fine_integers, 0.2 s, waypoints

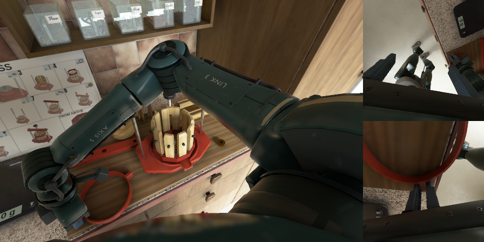R 360 83 931, -3 17 -98, -98 -21 -1, 11. L 282 281 1244, 0 0 -100, 65 -76 0, 110. Base. Head -38 45. Camera 94 -50 1411, 56 -44 -70, -61 -79 0
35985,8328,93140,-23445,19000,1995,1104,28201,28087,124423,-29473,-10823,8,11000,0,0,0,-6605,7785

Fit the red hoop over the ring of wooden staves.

35938,8176,95189,-23482,18950,2064,21,28198,28087,124424,-29473,-10823,7,11000,0,0,0,-6602,7784
